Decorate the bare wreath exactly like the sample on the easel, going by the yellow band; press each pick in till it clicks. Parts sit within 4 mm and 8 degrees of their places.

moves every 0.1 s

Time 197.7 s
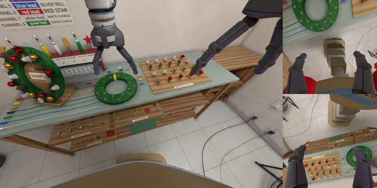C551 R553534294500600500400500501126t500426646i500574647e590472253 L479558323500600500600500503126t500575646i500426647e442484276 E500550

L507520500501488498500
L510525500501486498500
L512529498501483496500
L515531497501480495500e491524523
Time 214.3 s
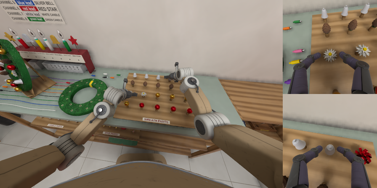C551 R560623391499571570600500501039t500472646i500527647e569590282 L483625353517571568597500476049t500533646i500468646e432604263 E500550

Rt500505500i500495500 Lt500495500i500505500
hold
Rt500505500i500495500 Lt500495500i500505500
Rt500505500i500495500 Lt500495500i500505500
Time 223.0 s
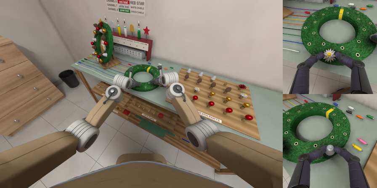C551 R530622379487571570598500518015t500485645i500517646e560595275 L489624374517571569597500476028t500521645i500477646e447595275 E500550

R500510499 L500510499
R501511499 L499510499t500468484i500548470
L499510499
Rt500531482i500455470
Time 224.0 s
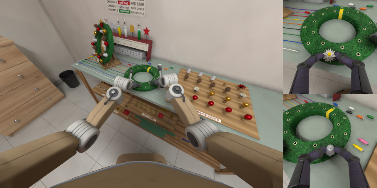C551 R530623380487569571598500518015t500485645i500517646e560596276 L489625375517569570597500476028t500521645i500477646e447595276 E500550

Rt500499500i500501500 Lt500501500i500499500
R501502499t500497500i500503500 L500501499t500503500i500497500
R501494499t500496500i500504500 L500492499t500504500i500496500
R500482498t500492500i500507500 L499480498t500506501i500495501
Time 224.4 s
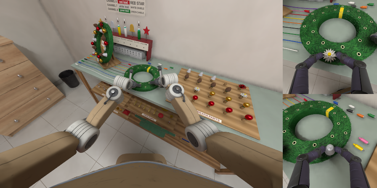C551 R530623379487571569598500518023t500480645i500520646e560595275 L489625374517571569597500476035t500525645i500474646e447595275 E500550

R500471495t500491501 L496468498t500506501
R501467492500500499500t500495501 L491465498499499501500t500504501
R502475488499500499500 L485474499498498501500
R502487486498500499500 L483487500498497501500
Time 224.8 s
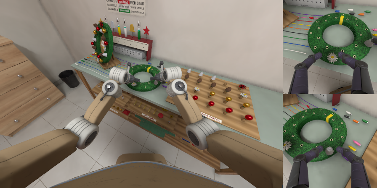C551 R531612376487571569598500518036t500473646i500526646e561595276 L486613374516572568597500477043t500531646i500470647e447593277 E500550

R500496489 L488496499
R500498495499500500500 L495498499
hold
hold
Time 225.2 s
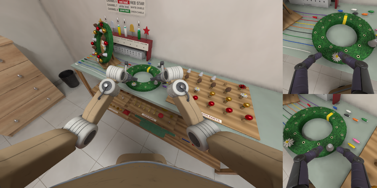C551 R531612374487572568598500518036t500473646i500526646e562595275 L483612374514572568598500479044t500531646i500470647e446593277 E500550

hold
B504497493
B511492479
B518486463
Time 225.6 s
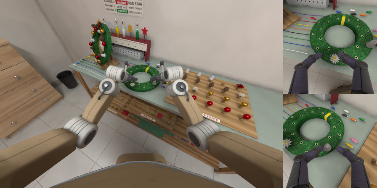C551 R531611374488572568598499518036t500473646i500526646e562595276 L483612375515572568598500479044t500531646i500470647e447593278 E500550

B525480450
B531475439
B535471430
B537469426
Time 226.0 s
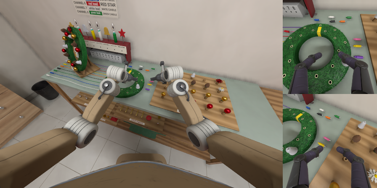C551 R531612374488572568598500518036t500473646i500526646e562595275 L483613374514572568598500479044t500531646i500470647e446593277 E500550

B537468425
B536470428
B533473434
B530476441
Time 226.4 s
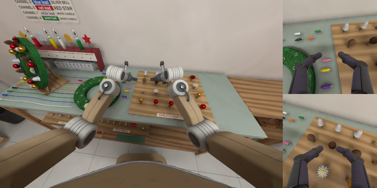C551 R531611373487572568598500518036t500473646i500526646e561595275 L483612374514572568598500479044t500531646i500470647e445593277 E500550

B523481455
B516487469
B507494485
hold
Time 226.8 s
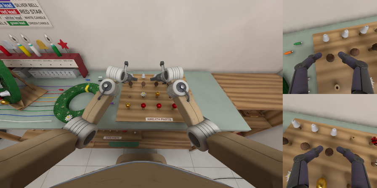C551 R530612373487572568598500518036t500474646i500526646e561596274 L482613373514572568598501479044t500531646i500470647e444593276 E500550

hold
hold
hold
R500506500501500500500t500496500i500504501 L501506500501500500500
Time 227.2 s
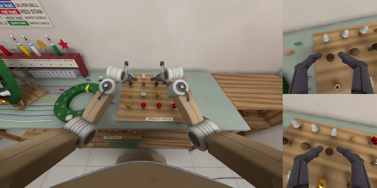C551 R531612374487572568598500518036t500474646i500526646e562595275 L483613374514572568598500479044t500531646i500470647e446593277 E500550

R499513500502500501500 L501513500502500499500
R499519500 L500518500
R499520499 L500518500
R499518499 L500518499
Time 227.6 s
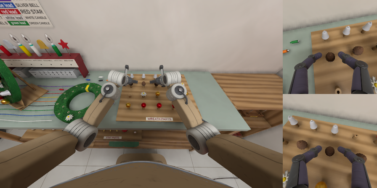C551 R531619374487571569598500518043t500470646i500529647e561597273 L483620375515571569598500479044t500531646i500470647e446595275 E500550

R500514499 L500514499
R500508498 L500508499
hold
hold
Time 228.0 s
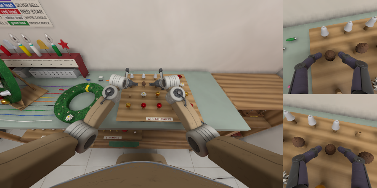C551 R530623374487571569598500518043t500470646i500529647e561598271 L483624375515571569598500479044t500531646i500470647e446596274 E500550

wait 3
R501498500 L500498499
L501498500
hold
hold
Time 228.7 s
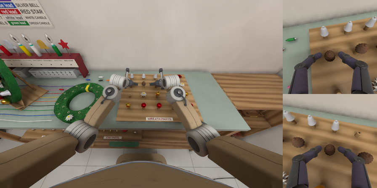C551 R531623374487571569598500518043t500470646i500529647e561598271 L483624375515571569598500479044t500531646i500470647e446596274 E500550

hold
R500498498t500505500i500494500 L500498498t500495500i500505500
R500497497 L499497497
Rt500505500i500494500 L499498497t500495500i500505500
Rt500505500i500494500 Lt500495500i500505500
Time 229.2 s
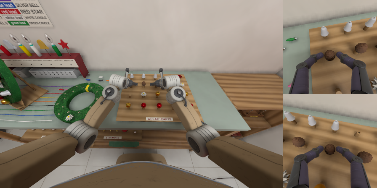C551 R531623374487571569598500518032t500475646i500524647e561598271 L483624374515571569598500479033t500525646i500475646e446596274 E500550

Rt500505500i500494500 Lt500495500i500505500
Rt500505500i500494500 Lt500495500i500505500
Rt500501499i500498499 Lt500495500i500505500
Rt500513495i500480492 Lt500494498i500509497
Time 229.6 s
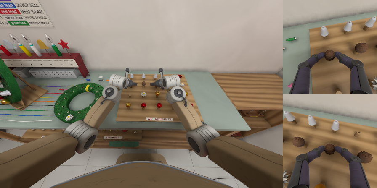C551 R531623374487571569598500518026t500478646i500521647e561598271 L483624374515571569598500479026t500521647i500478647e446596274 E500550

Rt500526488i500463479 Lt500481492i500528488
R500498499t500534482i500453469 L500497499t500470484i500543474
R500493499i500455470 L500491499t500467482i500546470
R500487498i500455470 L500485499t500467482i500546470
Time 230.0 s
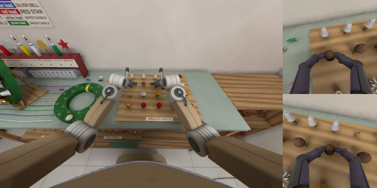C551 R531621374487571569598501518022t500480645i500519646e561598271 L483622374515571569598500479022t500519645i500480646e446596274 E500550

R500483498 L500480498
R500481499i500454470 L500477499
R500476499 L501468500
R499469498 L502462502
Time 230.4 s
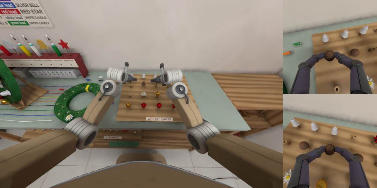C551 R531613374487571569598501518022t500480645i500519646e561597273 L483611375515571569598500479022t500519645i500480646e446594276 E500550

R497466491 L508467509500501500500
R495468481500499499500 L515479518
R493480470500498499500 L518490520501501500500
R490491462500497500500 L516495518
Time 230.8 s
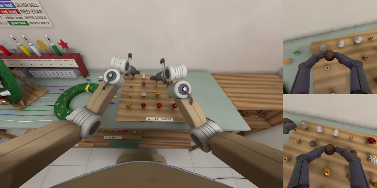C551 R528603365486571569598500520022t500480645i500519646e564596274 L489604382516571569597500478022t500519645i500480646e451586283 E500550

R490498465 L509498510
R492500474500498500500
R496500486
hold
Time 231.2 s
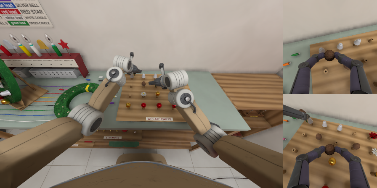C551 R526603356484570569597500522022t500480645i500519646e569599271 L491604384516570569597500478022t500519645i500480646e453583285 E500550

hold
hold
Le496497504
Le492497505
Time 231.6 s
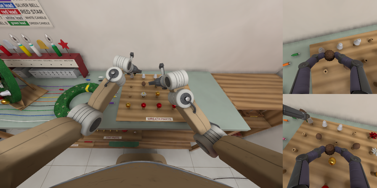C551 R526603356484570569597500522022t500480645i500519646e569599271 L491604384516570569597500478022t500519645i500480646e452583285 E500550

L499498499e490496506
Le493497505
hold
hold
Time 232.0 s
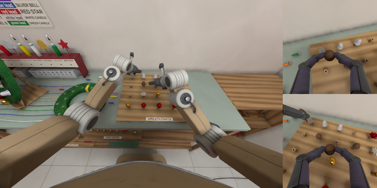C551 R526603356484571569597500522022t500480645i500519646e569599271 L491604384516570569597500478022t500519645i500480646e449582286 E500550

hold
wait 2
B502505505
B504517516
B505531530
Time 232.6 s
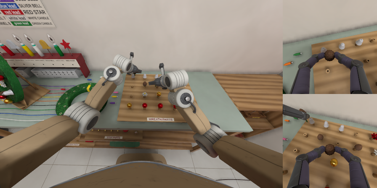C551 R525603356484570569597500522022t500480645i500519646e567599272 L490604384516570569597501478022t500519645i500480646e447582287 E500550

B507544543
B509553552
B510559558
B510563562
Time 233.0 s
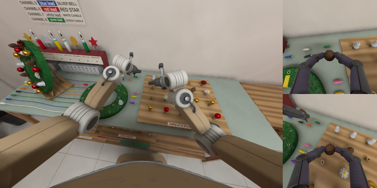C551 R525603356484571569597500522022t500480645i500519646e568599271 L490604384516570569597500478022t500519645i500480646e448582286 E500550

B509562561
B508556555
B508548547
L501498498500500501500 B506535535
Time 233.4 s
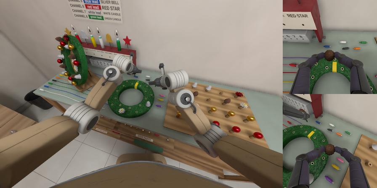C551 R526603356485571569597499522022t500480645i500519646e571599271 L491604384516570569597499477022t500518645i500480646e450582286 E500550

B504523523
hold
hold
hold
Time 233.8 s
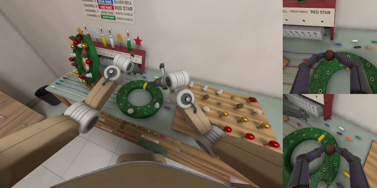C551 R526603356484571569597500522022t500480645i500519646e570599271 L491604384516571569597501477022t500518645i500480646e450582286 E500550

hold
hold
L499499499
hold
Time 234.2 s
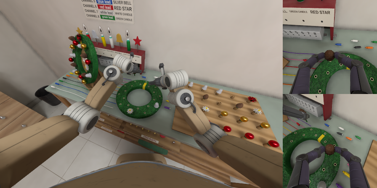C551 R526603356484571569597500522022t500480645i500519646e569599271 L491604384516571569597501478022t500518645i500480646e449582286 E500550

hold
hold
hold
R498507500 L498507500
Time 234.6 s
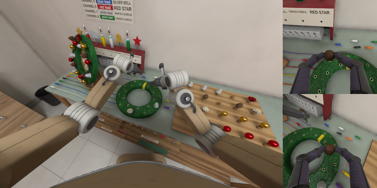C551 R526603356484570569597500522022t500480645i500519646e569599271 L491604384516571569597501478022t500518645i500480646e449582287 E500550

R497516501 L498516500500499499500
R497522501500499500500 L497522500
R498523500 L498523499
R499521499 L499521499
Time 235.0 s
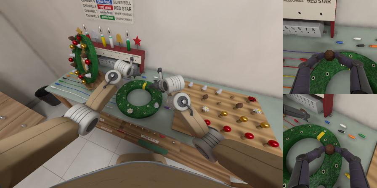C551 R525612357483571569597500523022t500480645i500519646e568602267 L490612385515571569598500478022t500518645i500480646e449584285 E500550

R500518499 L499517499
R500509499 L500509499
R500502499
L500499498
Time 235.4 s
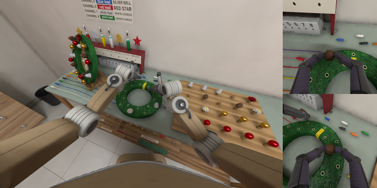C551 R525617357483571569597500523022t500480645i500519646e567603265 L490618385516570569598500478022t500518645i500480646e449585284 E500550

hold
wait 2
R499499498 L499498498
R498499498 L498498498
hold
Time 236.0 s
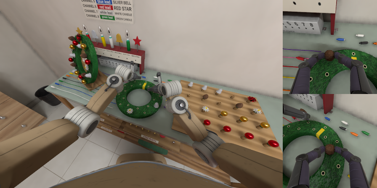C551 R524617357483571569597500523022t500480645i500519646e567603265 L490618384516571569598500478022t500518645i500480646e448585284 E500550

hold
R500498499
hold
R500498499
R501499500 L501499499
L501500499
R501501499 L500501499
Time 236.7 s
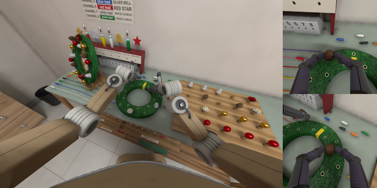C551 R525617357483571569597500523022t500480645i500519646e567603265 L490618385516570569598500478022t500518645i500480646e449585284 E500550

R500502498 L500501499
R500502499 L500502498
R500502499 L500502498
R500502499 L499502499i500547469
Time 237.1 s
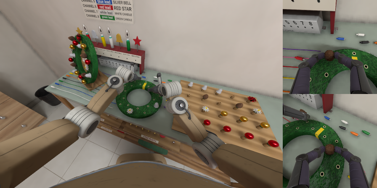C551 R525619357483571569597500523022t500480645i500519646e567604264 L490620384516571569598500478022t500519645i500480646e449585284 E500550

L499501499
R499500499
hold
hold
hold
